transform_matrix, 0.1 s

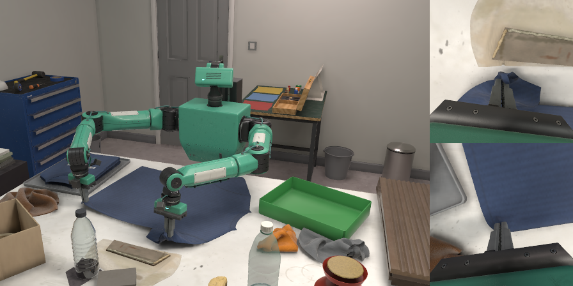R 665 -352 837, -8 1 -100, 8 100 0, 2. L 786 127 865, 11 -1 -99, -8 -100 1, 3. Base. Camera 1881 744 1687, -87 -35 -35, -38 92 2
right matrix: -0.994 0.083 -0.076 0.665 0.083 0.997 0.008 -0.352 0.076 0.001 -0.997 0.837; gripper: 0.002
left matrix: 0.991 -0.076 0.112 0.786 -0.075 -0.997 -0.015 0.127 0.112 0.006 -0.994 0.865; gripper: 0.003
base: 0.000 0.000 0.000

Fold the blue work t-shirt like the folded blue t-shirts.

right matrix: -0.996 0.082 -0.031 0.657 0.082 0.997 0.008 -0.352 0.032 0.005 -0.999 0.848; gripper: 0.001
left matrix: 0.988 -0.077 0.134 0.771 -0.075 -0.997 -0.017 0.129 0.135 0.007 -0.991 0.887; gripper: 0.000
